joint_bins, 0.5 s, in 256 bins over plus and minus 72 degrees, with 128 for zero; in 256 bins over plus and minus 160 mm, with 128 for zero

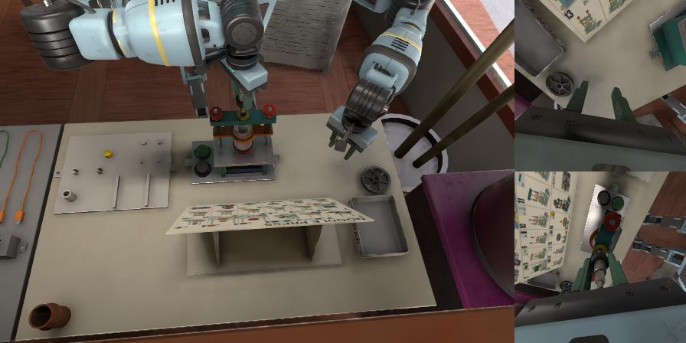R joints 136 22 -91 101 -69 93 -27, 439 -54 292, 1 0 -100, -96 -29 -1, 29. L joints 118 32 -96 85 93 -86 -13, 565 182 143, 0 0 -100, -90 -43 0, 43. Torso joints 431. Base. Camera 883 -199 866, -40 18 -90, 33 94 4

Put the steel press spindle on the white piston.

127 128 128 128 127 127 128 3 128 128 128 128 128 128 128 100 128 128 128 128
